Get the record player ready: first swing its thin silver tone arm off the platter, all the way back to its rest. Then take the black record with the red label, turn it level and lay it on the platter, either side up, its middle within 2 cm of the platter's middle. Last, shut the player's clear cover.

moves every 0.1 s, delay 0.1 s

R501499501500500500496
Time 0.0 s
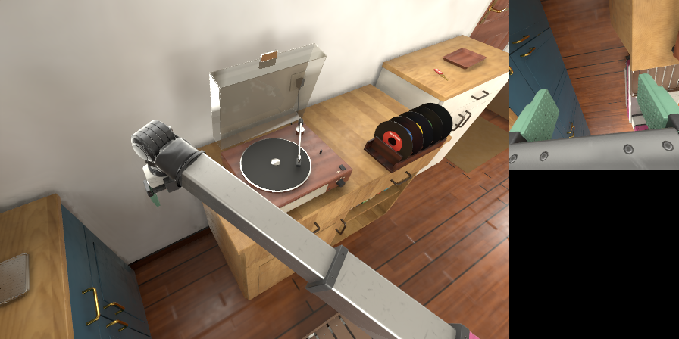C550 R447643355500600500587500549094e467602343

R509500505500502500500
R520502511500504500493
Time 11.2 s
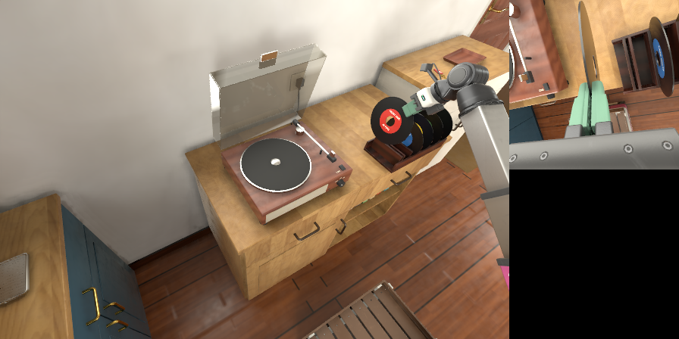C550 R628634434465586537590521538001e649603394

R443488483496509518500
R442496483497510519500
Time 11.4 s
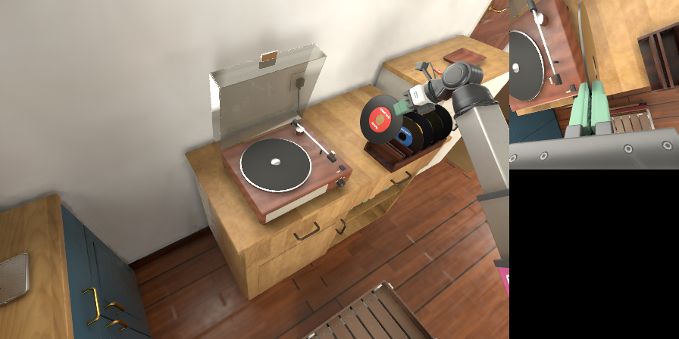C550 R617631430457582537589533532001e643601391

R442502483497510519500
R442508483497509518500
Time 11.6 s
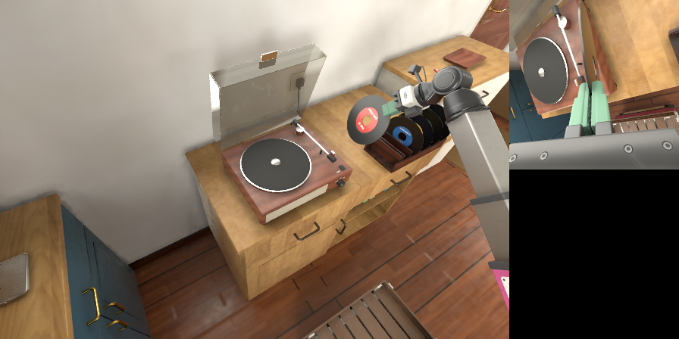C550 R605631427449577539586545524001e636602387

R443511483497509518500
R445515484496509519500
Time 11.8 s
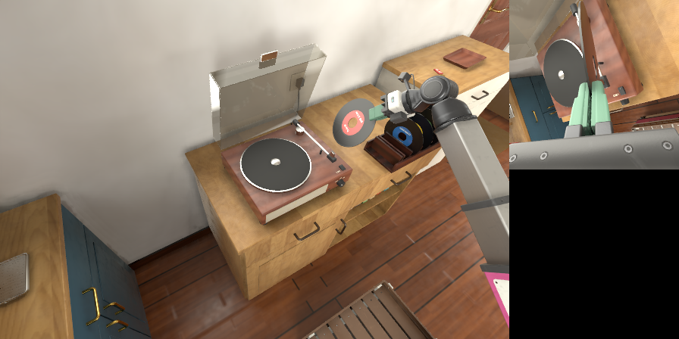C550 R593632423442571540581555518001e629606383

R446519484496509519500
R447522485497510518500
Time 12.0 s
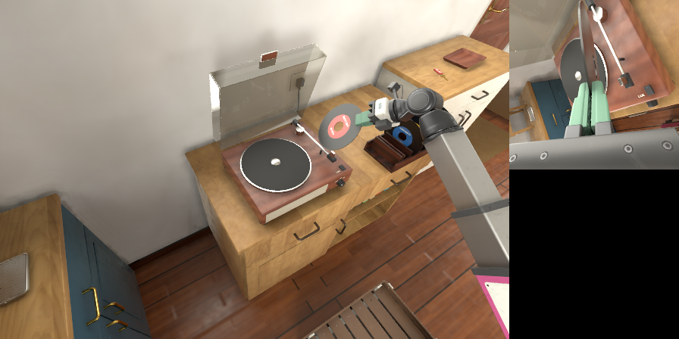C550 R582636420436564542574566511001e622612378

R449524484497510518500
R450525485497510518500
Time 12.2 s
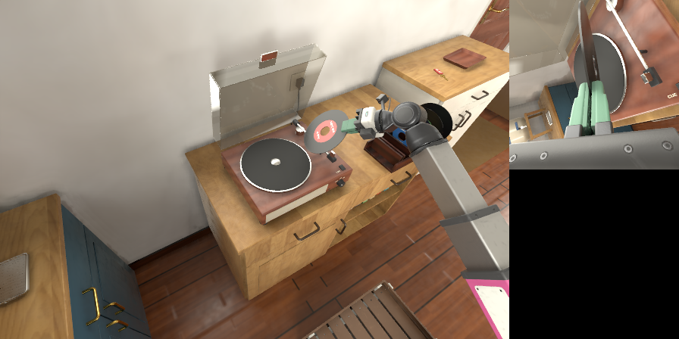C550 R571640417432557546566575505001e614619374

R451527486497509519500
R452529486497509519500
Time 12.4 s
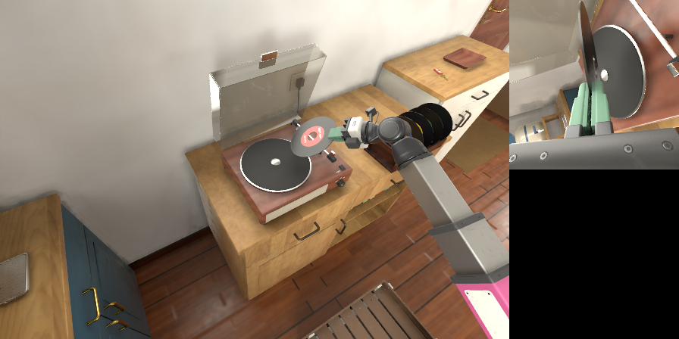C550 R561645414428549549556583499001e607627369

R453530486496509518500
R454531486496510518500
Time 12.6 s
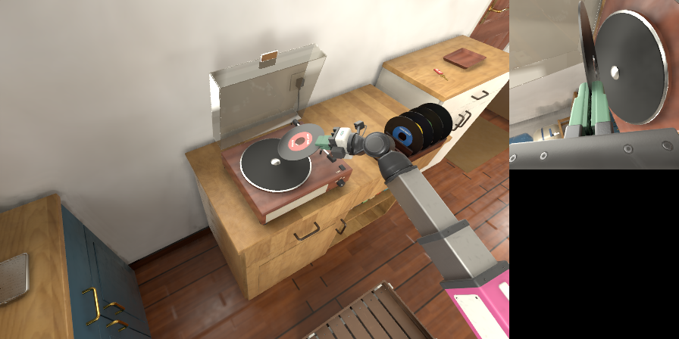C550 R551651411425541553544590494001e600636365

R457531487497509517500
R465526489498508514500
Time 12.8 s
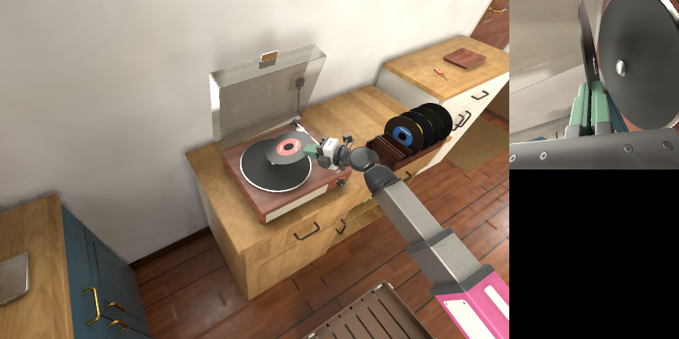C550 R542657409425533557532594488001e592644361

R475519493498505510500
R486510496499503506500
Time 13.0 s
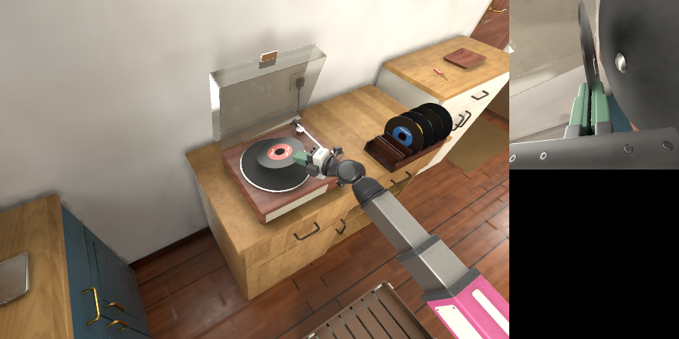C550 R535663407425527560522596486001e586652357

hold
hold
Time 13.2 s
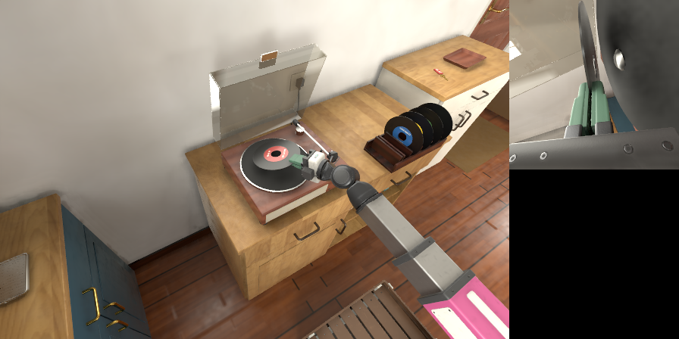C550 R533664406425524562519597485001e583656355

hold
R501507501
R501513501
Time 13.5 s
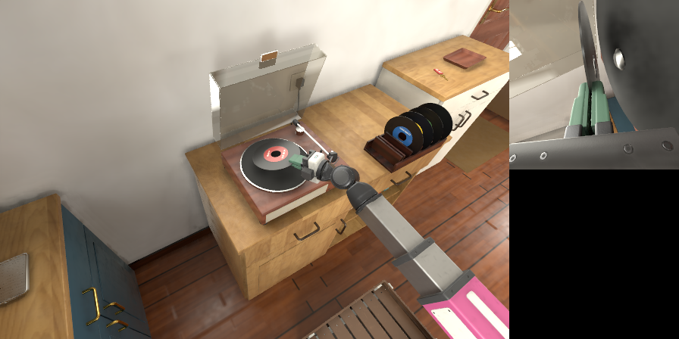C550 R533664406425524561519597485001e583656355

R500514500
R500509500500500500525
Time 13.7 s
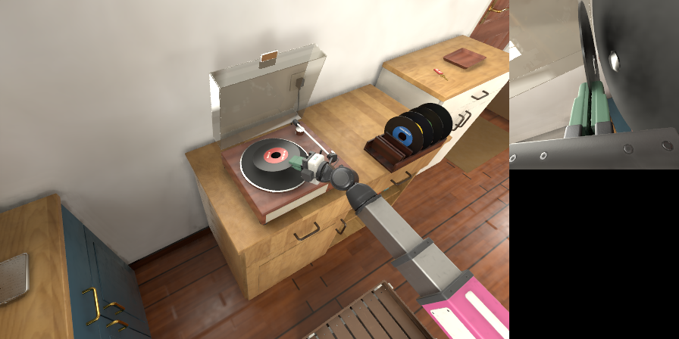C550 R533667406425524561519597485001e583658355

R500505500
hold
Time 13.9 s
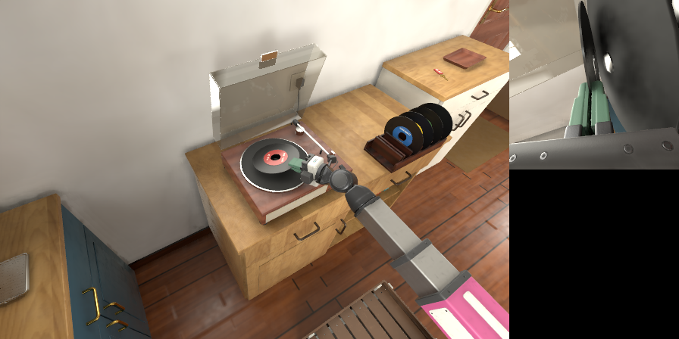C550 R533669406425524561519597485001e583660355

hold
hold
